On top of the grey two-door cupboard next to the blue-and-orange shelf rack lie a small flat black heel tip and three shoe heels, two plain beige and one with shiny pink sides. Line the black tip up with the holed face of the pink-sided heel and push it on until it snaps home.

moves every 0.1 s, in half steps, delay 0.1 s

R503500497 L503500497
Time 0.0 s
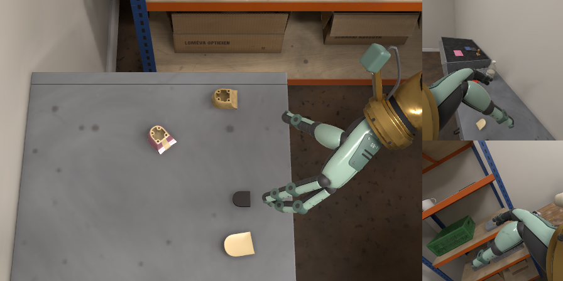C568 R635691393419528551553499585081t513490603i518589604m503590605e708671331 L524687324420554527522485596081t513510603i518411604m503411605e609690348

Lm500501500
Li498500500m500516499
Li496500500m500537488
Li496500500m501547468
Li497500500m502536463
Lm501517472
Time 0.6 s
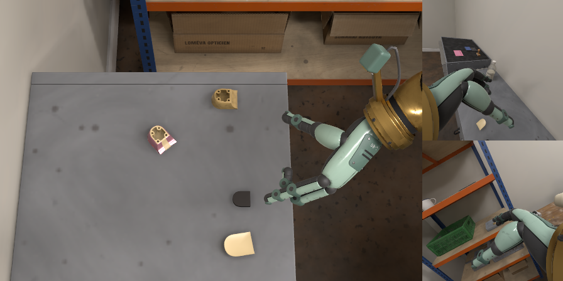C568 R635691393419528551553499585081t513490603i518589604m503590605e708671331 L524687324420554527522485596065t513510603i514411604m504454585e609690348

hold
Lm500502494
Lt500499500m500500496
L502506499t500492501i499508501
L503516501500498500500t500489498i500511497
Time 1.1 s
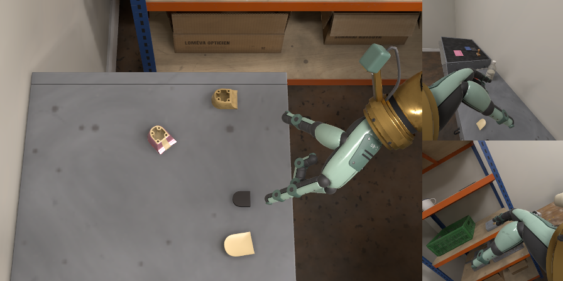C568 R635691393419528551553499585081t513490603i518589604m503590605e708671331 L524687324420554527522485596059t513510603i513411604m505464563e609690348

L506534506497496499500t500486492i500513491
L507554514497496499500t500487487i500512487
L509572520495494498500t500490489i500509490
L510586522494494496500t500497499i500503499
L510592522494494496500t500490499i501510498m501500498
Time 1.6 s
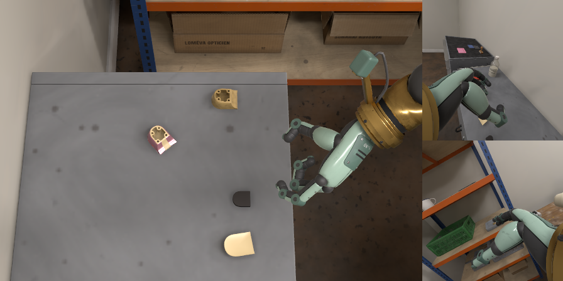C568 R635691393419528551553499585081t513490603i518589604m503590605e708671331 L525704328420556521517488598030t513490593i513432593m505463563e613702352

L510594522495492498500t500498498i500500499m501500500
L510594522494492496500t500492497i501508497m500500499
L508594523494492496500t500503497i500496499m500500501
L509594524494492496500
L511594524494492496500
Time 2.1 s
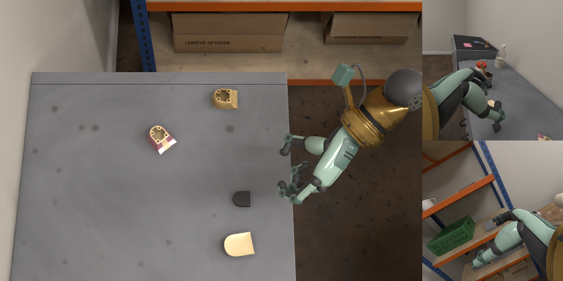C568 R635691393419528551553499585081t513490603i518589604m503590605e708671331 L527730335420559511509494599025t513487591i513434591m505463562e617722352

L511594524496494495500
L509594524496494495500e499562485
L510588522494494496500e493556486
L509576518497494497500
L507556513499494496500
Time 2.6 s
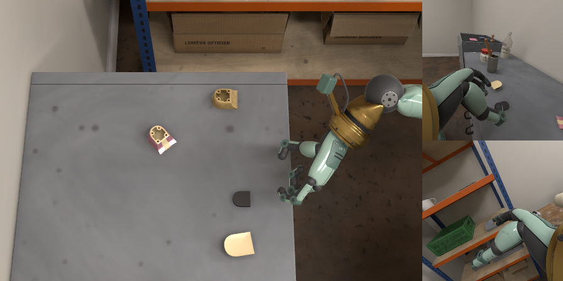C568 R635691393419528551553499585081t513490603i518589604m503590605e708671331 L529753341422562503503499600028t513488590i513433591m505463562e617735349

L505538507
L504520505499500498500
hold
L503498497500500500500
hold
hold
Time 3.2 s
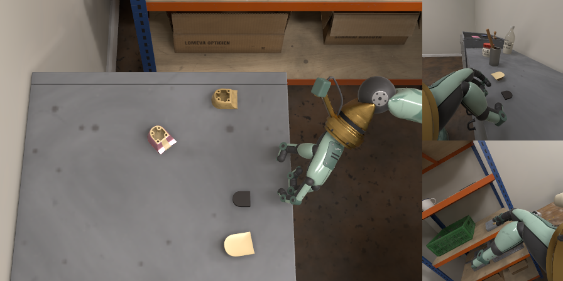C568 R635691393419528551553499585081t513490603i518589604m503590605e708671331 L530760343422563501501500600028t513488590i513433591m505463562e616739348

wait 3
L503498497
hold
hold
L501500497i500501500
L492506494t500498500i500502500
L479512488t500493499i501508498m500500498
L464522481t500497500i500501500m499500500
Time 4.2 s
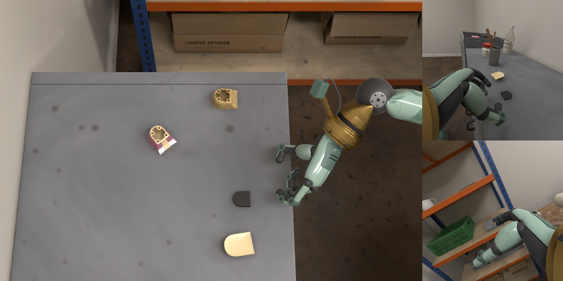C568 R635691393419528551553499585081t513490603i518589604m503590605e708671331 L528761342422563501501500600026t513488590i513434591m505463562e615739348

L450532478t501493499i501507498m500500499
L447536476t500501501i499498501m500500501
L457536479
L476530487
L494520494t500502500
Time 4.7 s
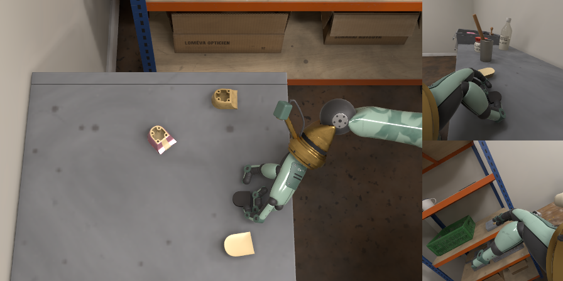C568 R634691393419528551553499585081t513490603i518589604m503590605e708671331 L515771337422563500501500600022t513485591i513436591m505463562e603744347

L501510497
L503502497
R501500497
hold
hold
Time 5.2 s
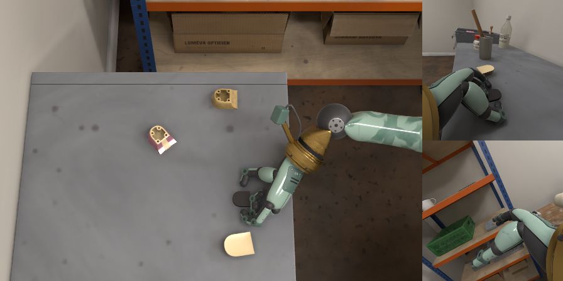C568 R635691393419528551553499585081t513490603i518589604m503590605e708671331 L515772337422563501501500600023t514485591i513436591m505463562e603745347

L501502497
L501504497
hold
L502504499
hold
Lt499500500
Lt500496500i500503501
L501502497i500504501
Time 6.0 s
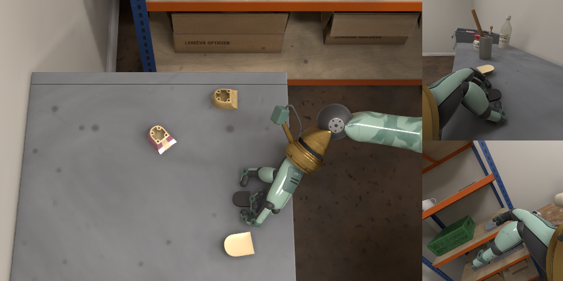C568 R635691393419528551553499585081t513490603i518589604m503590605e707671331 L515772337422563501501500600023t514485590i514436591m505463562e603745347

Lt500496500
L500500500t500497500i500505500
Li500505500
Lt500498500i500505500
Lt500498500i501505500
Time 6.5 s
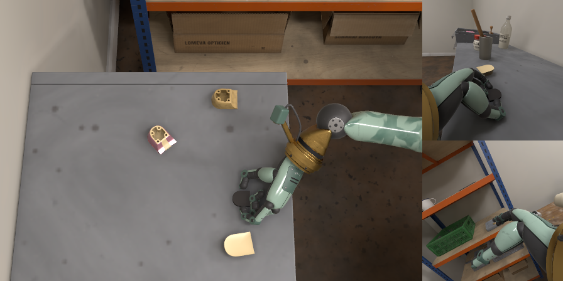C568 R635691393419528551553499585081t513490603i518589604m503590605e707671331 L515772337422563501501500600016t514481590i514442591m505463562e603745347

Lt500497500i501505500
Lt499500500i500501500
Lt499498499i500502498m500500498
Lt500495498i501505497m500500497
hold
Lt500496499i501505499m500500497
hold
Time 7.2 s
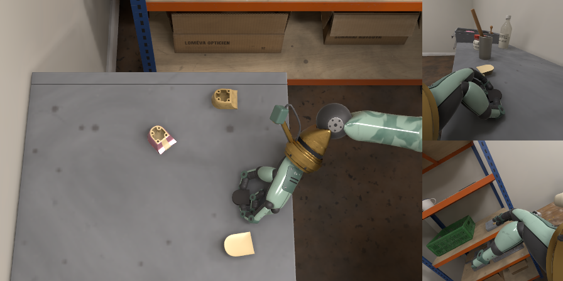C568 R635691393419528551553499585081t513490603i518589604m503590605e708671331 L515772337422563501501500600013t515479591i515444591m505463559e603745347

L501492497m500500497
L499484498t500498499i500504499
L496472501m500500497
L493464505501502502500
L486466509499510503500m500500499
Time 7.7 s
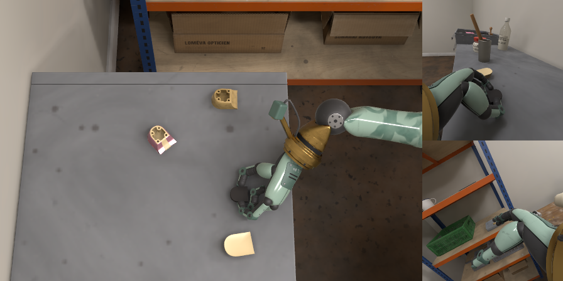C568 R634691393419528551553499585081t513490603i518589604m503590605e708671331 L514768338422563501501500600012t515479591i514444592m505463556e603743348

L479474514499520503500m500500501
L472486516499528504500
L467496520499532504500
L466500523499536504500
L466500523501536504500
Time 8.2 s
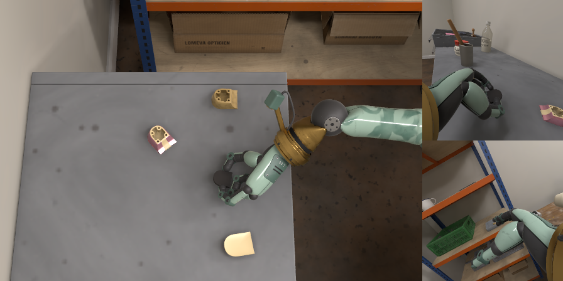C568 R634691393419528551553499585081t513490603i518589604m503590605e708671331 L505764345423561521527501596012t515479591i514444592m505463556e600740349

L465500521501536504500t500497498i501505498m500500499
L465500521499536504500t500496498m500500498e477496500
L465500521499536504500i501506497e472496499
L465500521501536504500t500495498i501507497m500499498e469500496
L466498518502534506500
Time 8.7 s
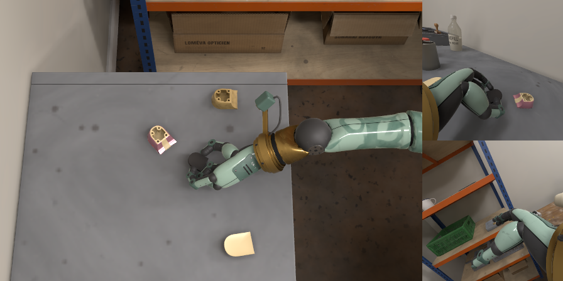C568 R635691393419528551553499585081t513490603i518589604m503590605e708671331 L496764352431558543555502584012t515479591i514444592m505463554e595739350

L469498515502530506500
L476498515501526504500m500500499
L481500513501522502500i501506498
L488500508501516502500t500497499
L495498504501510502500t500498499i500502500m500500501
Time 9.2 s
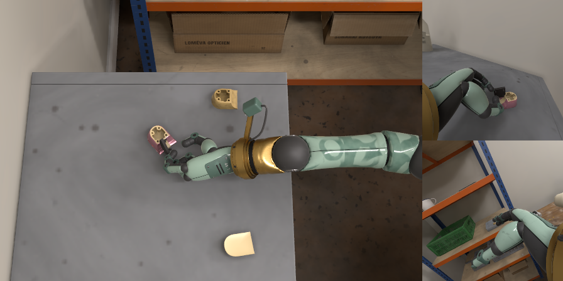C568 R634691393419528551553499585081t513490603i518589604m503590605e708671330 L489764357442556559573504568006t515475589i515450590m505462553e587745345

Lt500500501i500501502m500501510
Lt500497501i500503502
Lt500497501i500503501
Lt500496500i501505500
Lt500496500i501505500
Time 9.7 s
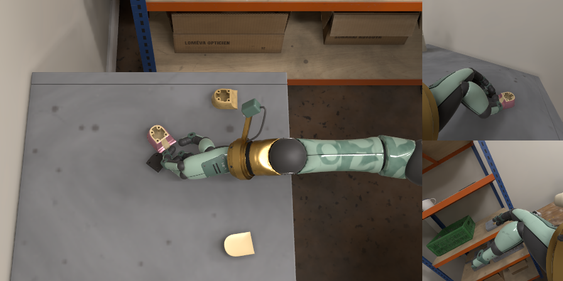C568 R635691393419528551553499585081t513490603i518589604m503590605e708671331 L488764358444556561575504566000t515471590i516454592m505463562e586747343

Lt500496500
Lt500503500i499493500
L500498494499500498500t499512501i498483500
L496500489499502496500t498517501i497480500
L490500484498502494500t499514500i498485499
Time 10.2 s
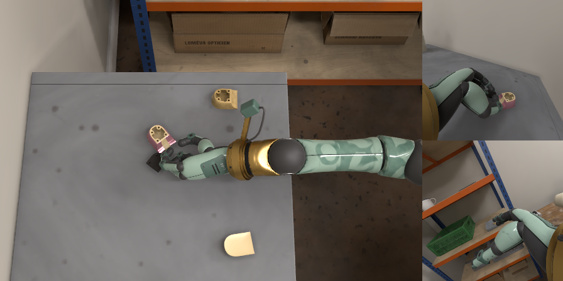C568 R635691393419528551553499585081t513490603i518589604m503590605e708671331 L488764357444556561576504565008t514476591i515446592m505463563e585747343

L486500479495502493500t499509500
L484502478495502493500t500504499
L486502478497502492500i500499500
L490500483498502494500
L493500487499500496500
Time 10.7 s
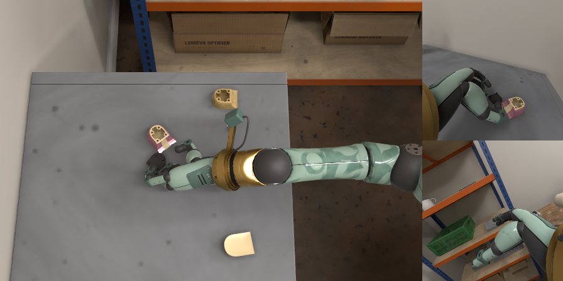C568 R634691393419528551553499585081t513490603i518589604m503590605e708671331 L483765352450562560577501564025t514487590i513435591m505463563e579746340

hold
hold
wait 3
L502498495
hold
hold
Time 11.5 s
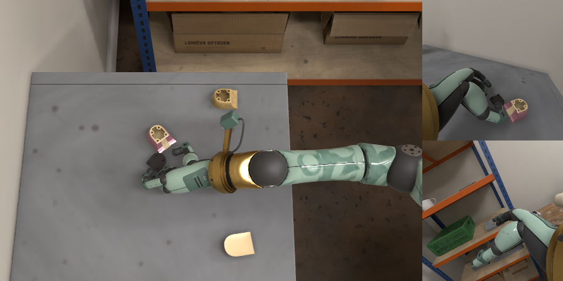C568 R634691393419528551553499585081t513490603i518589604m503590605e708671331 L483765352450563560577500564025t514487590i514435591m505463563e578746340

hold
L499506503500502500500
L496514508
L493524511
L491530512
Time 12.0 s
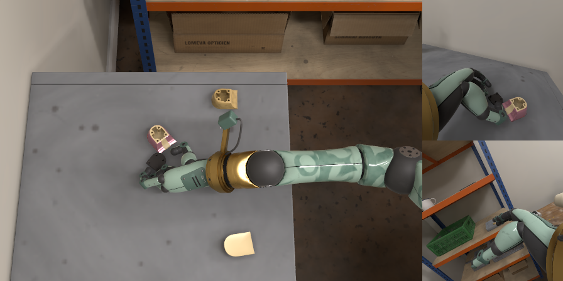C568 R635691393419528551553499585081t513490603i518589604m503590605e708671331 L481769354451563560578500563026t514487590i514435591m505463563e577746339

L494526506
L500516500
L504508499
hold
L504504499499502498500
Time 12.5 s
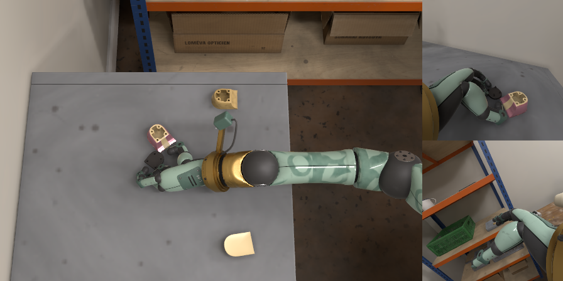C568 R635691393419528551553499585081t513490603i518589604m503590605e708671331 L480772355450563560577500563025t514487590i514435591m505463563e576747338

Li499499501
hold
Lt499497501i499504501
L502504499500500500500t500496500
L500504500499500503500i500505500
L501504502i500505500
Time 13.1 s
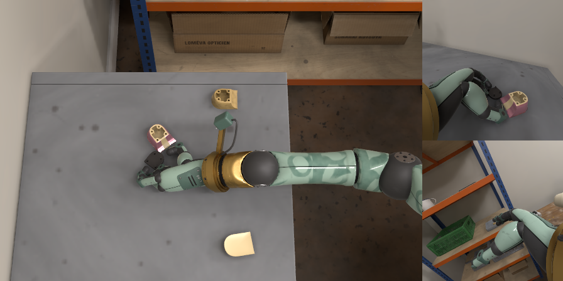C568 R635691393419528551553499585081t513490603i518589604m503590605e707671331 L480772354450563560578502563021t515484590i514438591m505463563e575747338

Lt499498500i500505500
Lt499498500i500505500
Lt499498500i501505500
Lt499496500i500505500
Li500500501
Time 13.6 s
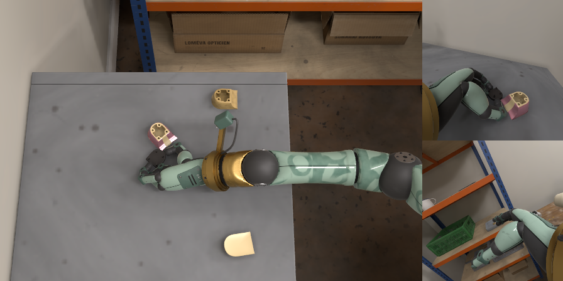C568 R635691393419528551553499585081t513490603i518589604m503590605e707671331 L480773355450563560578502563016t515482590i514444591m505463563e575747338

Lt499498500i500501499m500500499
Lt499497499i501504498m500500497
Lt499495498i501506497
Lt499496499m500500497
R501500497 Lt499494499i501507498m500500497
L503496497
L505488496499498498500m500500497
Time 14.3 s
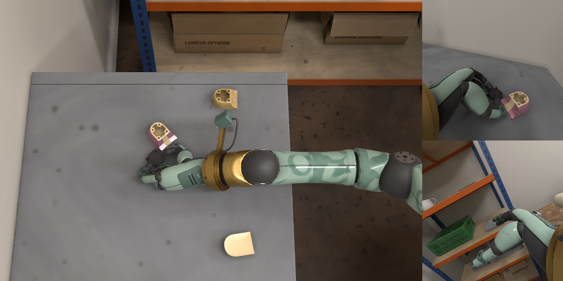C568 R635691393419528551553499585081t513490603i518589604m503590605e707671331 L480773355450563560578502563015t515480591i514443591m505463559e575747338

L509478495504494492500t499496498
L515470495510490486500t500498498i501505498m500500497
L523464494515484476500i501504499
L527464492520478467500m500500499
L528470494523474462500m500500501
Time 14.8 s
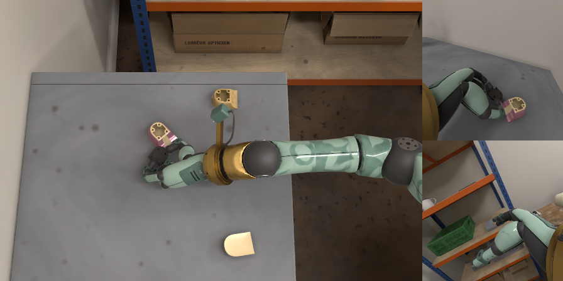C568 R634691393419528551553499585081t513490603i518589604m503590605e708671331 L483767355453565560572489568014t514480591i514443592m505463555e576740343

L527480497522474460500t500499499i500504498
L523486498524474460500
L523488500524474460500
L523490500524474460500
L523492500522474460500
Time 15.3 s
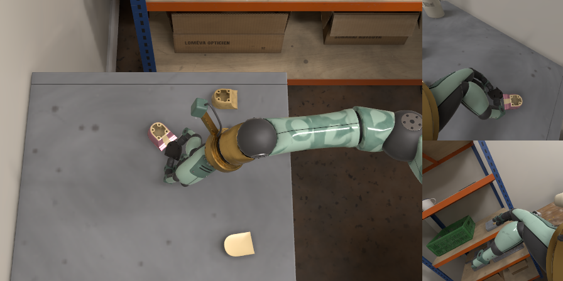C568 R634691393419528551553499585081t513490603i518589604m503590605e708671331 L489762355462567564542451576014t515480590i514444592m505463556e572725346

L525494499522476460500
L526494501524476460500
L524496502524474460500
L523498500524474460500
L525498499524474460500
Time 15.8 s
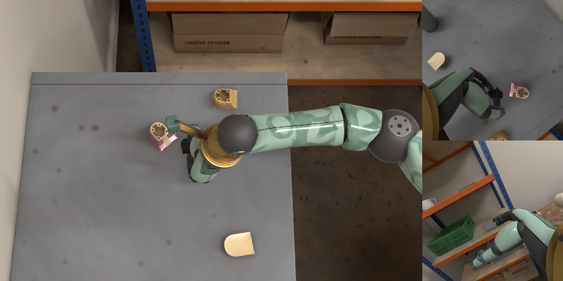C568 R635691393419528551553499585081t513490603i518589604m503590605e708671331 L495760356471565570500427568014t515480590i514444592m505463556e565716341

L525500499524474460500
L526500501523474462500
L526500501523474462500
L526502501524476460500
L525504499524476460500
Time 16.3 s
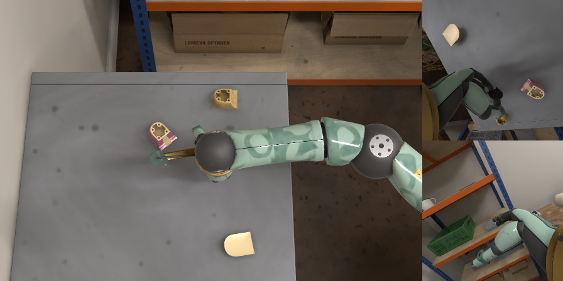C568 R635691393419528551553499585081t513490603i518589604m503590605e708671331 L502760357476558578452423542014t515480590i514444592m505463556e557712332

L525504499524474460500
L525506499524474460500
L525508499524474460500
L526508501524474460500
L526508501522474460500
